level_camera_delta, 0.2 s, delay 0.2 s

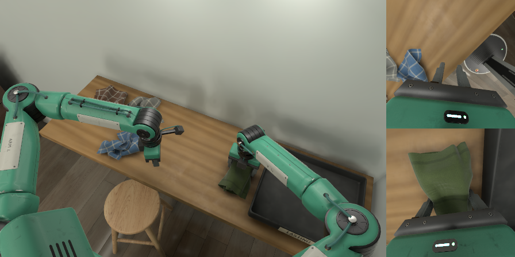R 189 909 483, 0 100 0, 90 0 -43, 84. L -129 819 473, 1 100 0, 7 0 -100, 30. Base. Camera 927, 0 80 60, 100 0 0

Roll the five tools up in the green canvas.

R504503498500500499491 L500500500 B500500500
